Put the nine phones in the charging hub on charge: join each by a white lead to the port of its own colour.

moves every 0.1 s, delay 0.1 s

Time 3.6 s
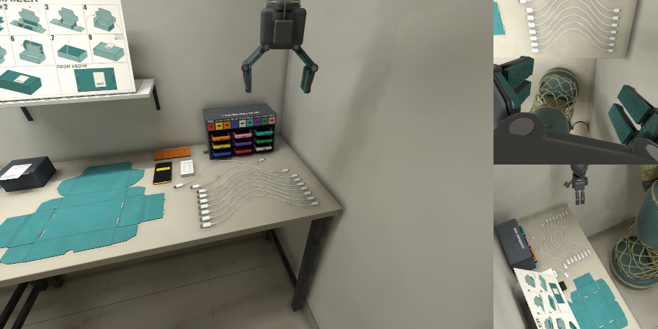C534 R518531373500600501600500496112e586459275

hold
B500500502
B500500508
B500500517
B500500525
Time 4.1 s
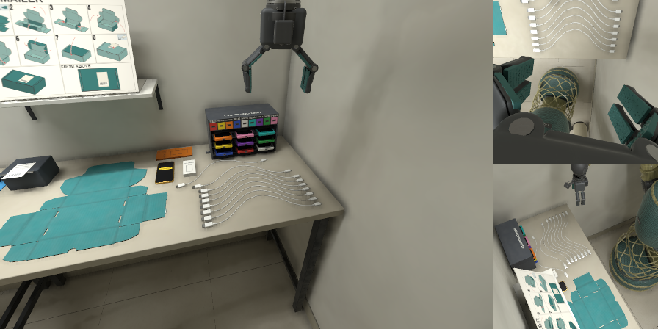C534 R518531374500600501600500496112e586459275

R498500500 B500500533
B500500540
B500500548
B500500554
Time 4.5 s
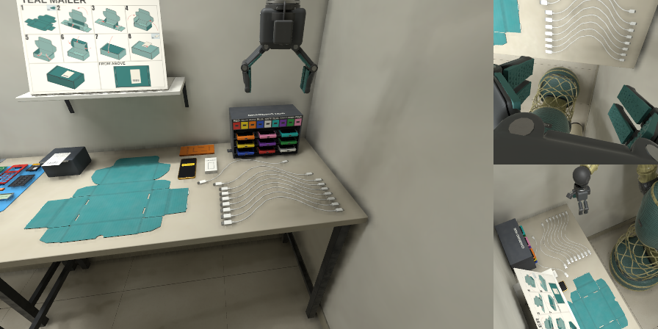C534 R517531373500600500600500496112e585459275

R498500500 B500500560
B500500565
B500500570
B500500574
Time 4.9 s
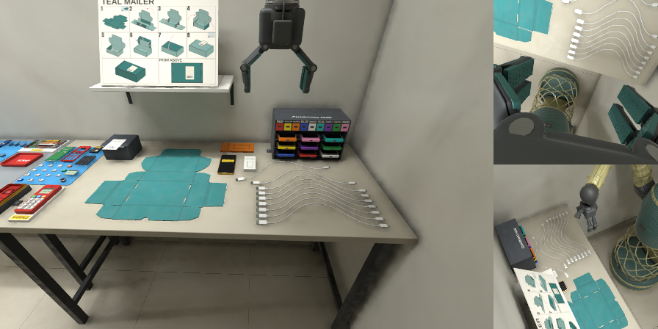C534 R517531373500600500600500496112e587459273

B500500577
R499500500 B500500579
B500500581
B500500582
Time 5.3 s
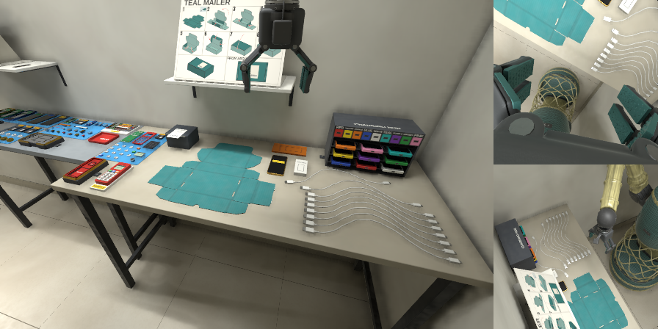C534 R517531374500600500600500496112e585459275

B500500581
B500500580
B500500577
B500500575
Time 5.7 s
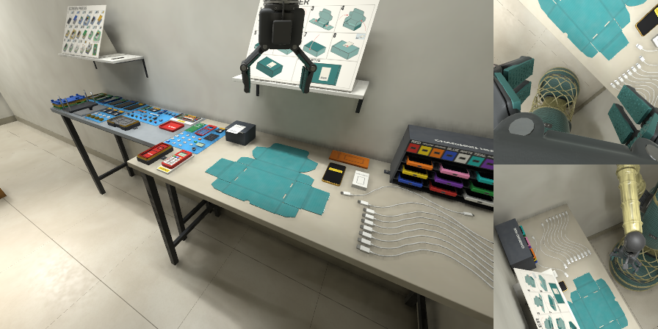C534 R517531374500600500600500496112e587459273

B500500571
B500500567
B500500562
B500500557
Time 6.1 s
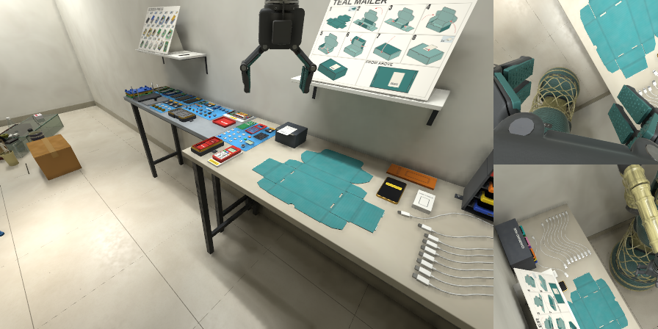C534 R517531374500600500600500496112e585459275

B500500550
R501500500 B500500543
B500500536
B500500528
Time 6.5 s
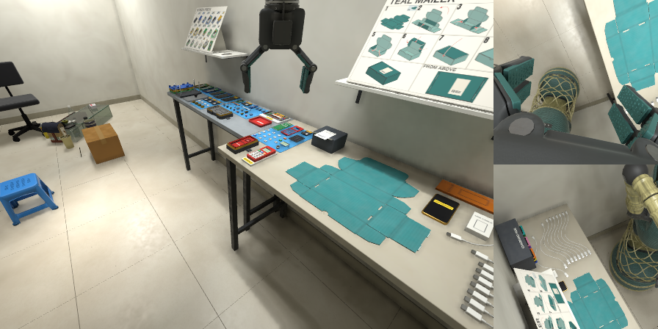C534 R517531374500600500600500496112e585459275

R500499499 B500500519
R501499499 B500500511
B502500504
R501500500 B509500500
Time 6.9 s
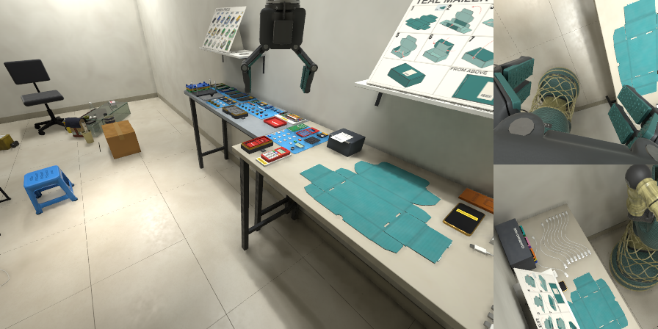C534 R518531374500600501600500496112e585459275

B521500500
B535500500
B546500499
B554500499
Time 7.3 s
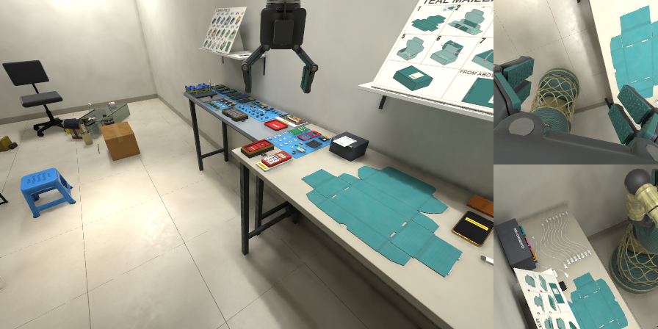C534 R518531374500600501600500496112e585459272

B558500500
B560500500
B558500500
B554500500
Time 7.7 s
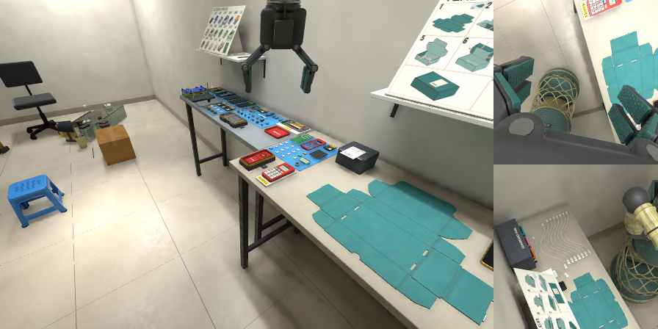C534 R518531374500600500600500496112e586459275

B546500500
B534500500
B521500500
B509500499
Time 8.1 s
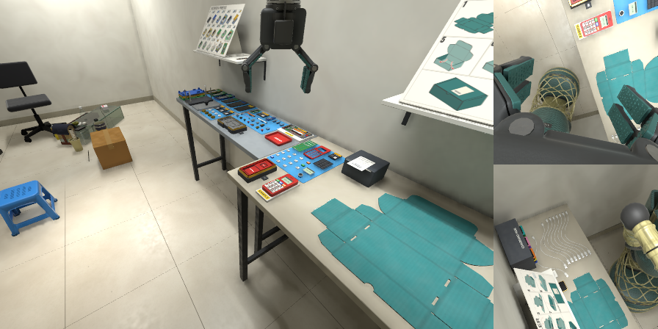C534 R518531374500600500600500496112e586459275

B502500496
B499500489
B499500481
B500500474
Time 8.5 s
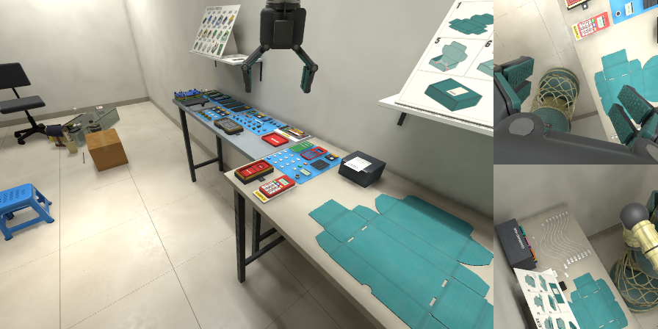C534 R518531374500600500600500496112e586459275

R501500500 B500500467
B499500460
R501499499 B499500453
B500500447
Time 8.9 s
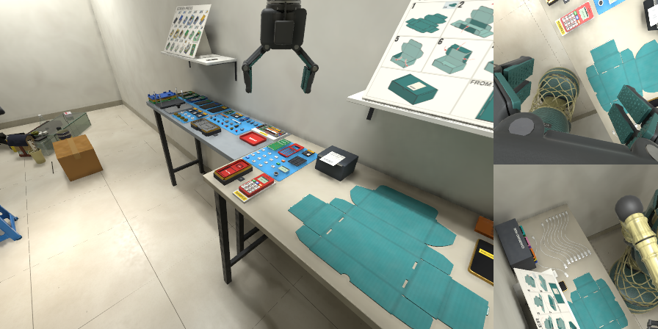C534 R518531374500600500600500496112e586459275

B500500442
B500500437
R500500499 B500500432
B500500428
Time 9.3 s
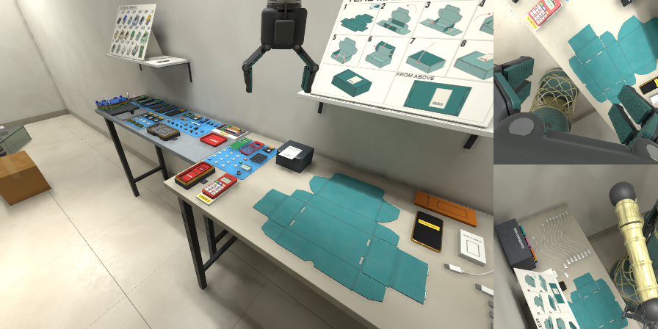C534 R518531373500600500600500496112e586459275

B500500425
B500500422
R500499499 B500500420
B500500419
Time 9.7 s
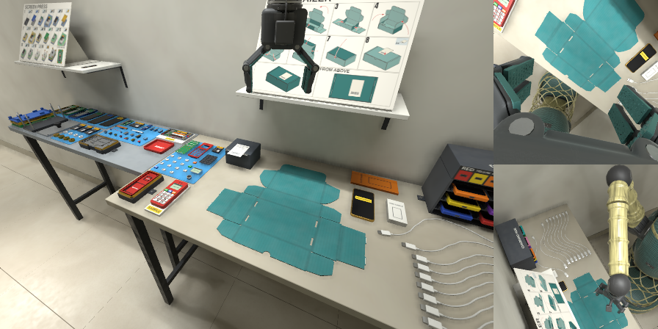C534 R518531373500600500600500496112e586459275

B500500418
R500500500 B500500418
B500500418
B500500420
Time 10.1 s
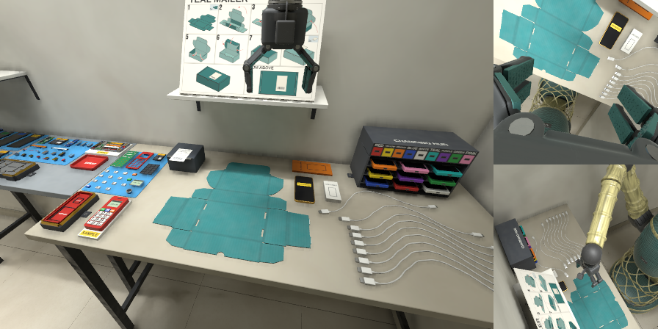C534 R518531373500600500600500496112e586459275

B500500422
B500500424
B500500428
B500500432
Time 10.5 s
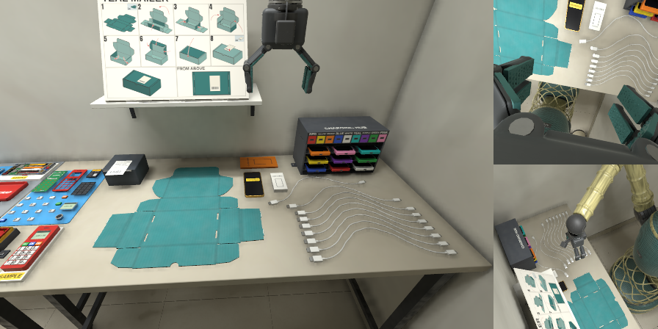C534 R518531373500600500600500496112e584459277

B500500436
B500500440
B500500447
R498500500 B500500453
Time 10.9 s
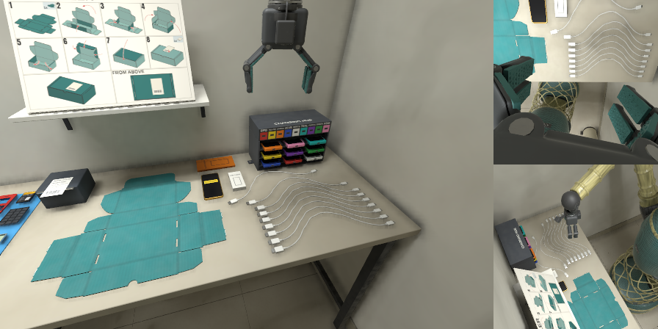C534 R518531373500600500600500496112e586459275

B500500459
B500500466
B500500473
R499500500 B500500480
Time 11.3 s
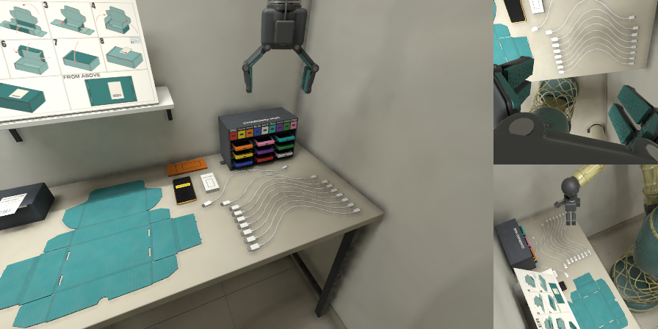C534 R518531374500600501600500496112e586459275

B500500487
R498500500
hold
hold
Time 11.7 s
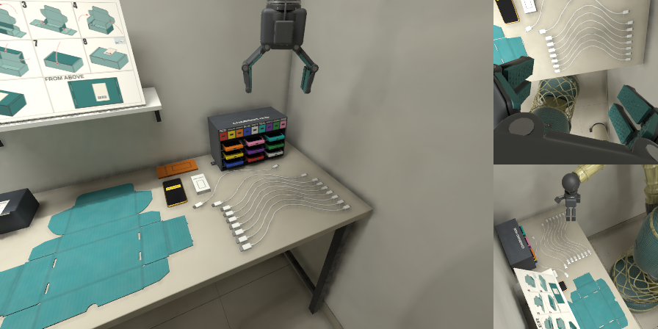C534 R518531373500600500600500496112e586459275

hold
hold
R501507507500502500460
R502516515500504500460
R504527526500506501460
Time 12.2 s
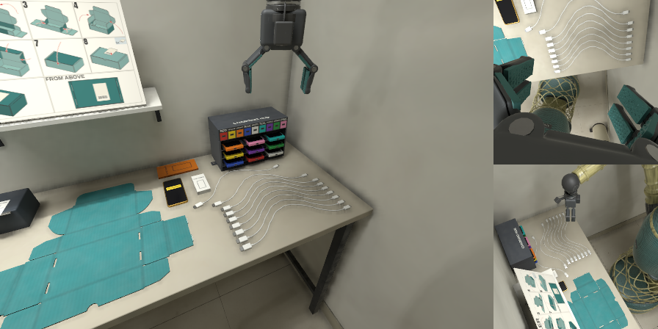C534 R518533376500600501600500494101e584459278

R505535534500509501460
R507541540500512501464e490513533
R507543543501515501500e490516535
R508545544501516502500
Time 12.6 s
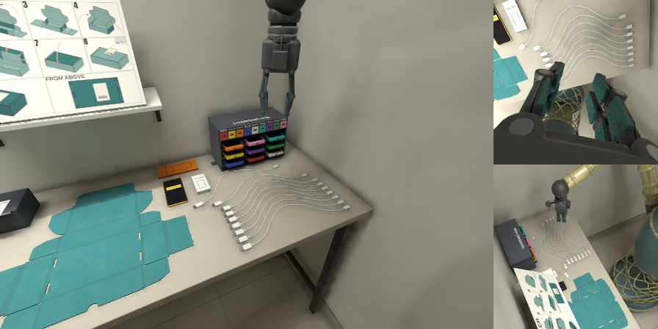C534 R521549391498600500598502479032e580465292

R508545544502517502500
R507545544502518501500
R507545544502518501500
R507545544502518502500e488525537
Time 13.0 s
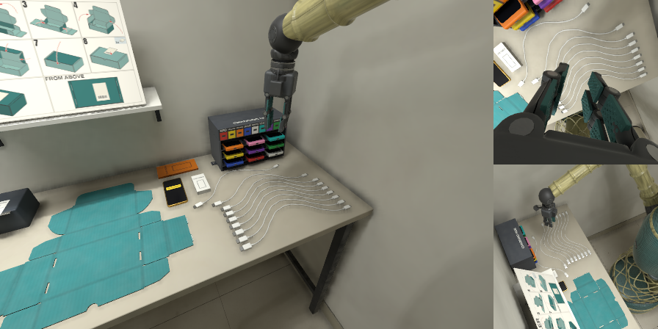C534 R525571413496600502587504452032e573474308

R508545544502517502500e490528537
R508546542502516501500e487529535
R506546538502515501500e487530532
R504547530502513501500e489528528
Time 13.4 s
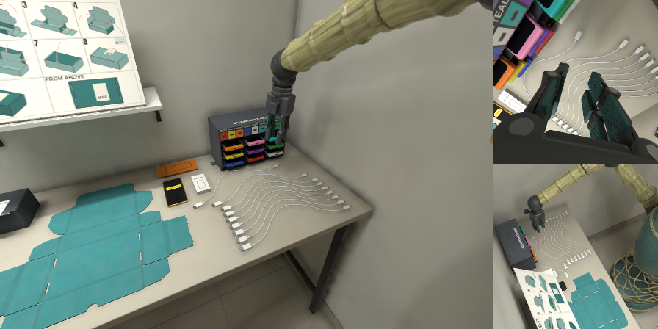C534 R528591431495600504573507432032e568487324

R503547521502511501500e491524523
R502546511502508500500e494520518
R501543504501505500500
R500534500501503500500
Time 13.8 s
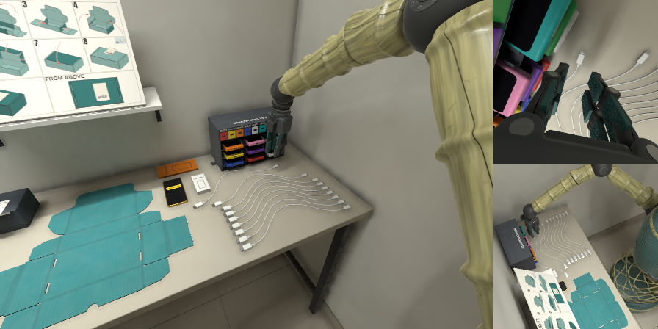C534 R529610437495600506564508424032e565497333

R500523500
R499512499
hold
hold
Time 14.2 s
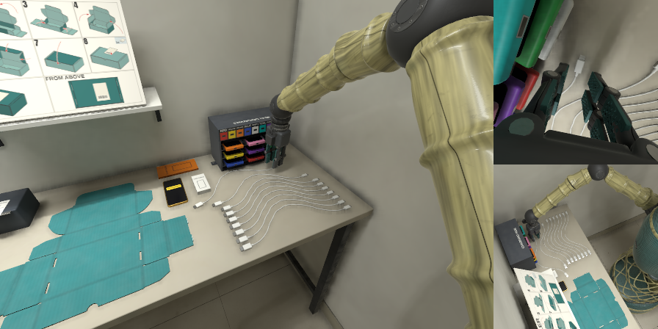C534 R529619437495600507563508423032e564500335

R500499500
hold
hold
R498506500500501500491
R497513500
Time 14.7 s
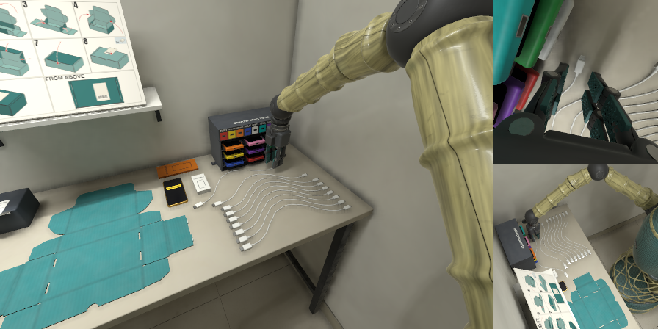C534 R529619437495600507563509422030e563500336

R498515501
R499513500
R500507499
hold
